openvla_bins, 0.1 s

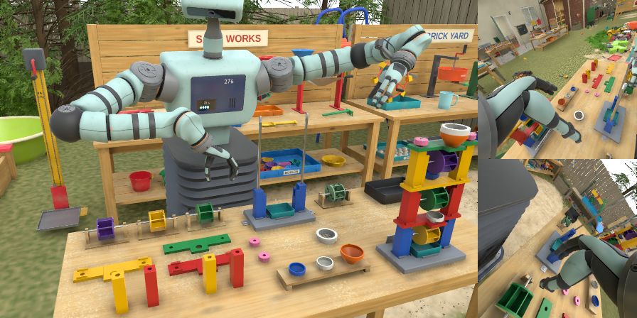R -55 54 1086, 0 93 37, 96 -11 27, 53, tips 12 7 105, 18 72 105, 3 72 106. L 371 -165 1009, -50 77 41, 21 -35 91, 81, tips 13 10 103, 18 -89 104, 3 -90 105. Base. Camera 594, 1 -93 -37

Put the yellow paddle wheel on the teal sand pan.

111 133 120 135 127 130 169 128 128 128 128 128 128 128 128 128 128 128 128 128 128 128 255 128 128 128 128 128 128 128 128 128 128 128 128
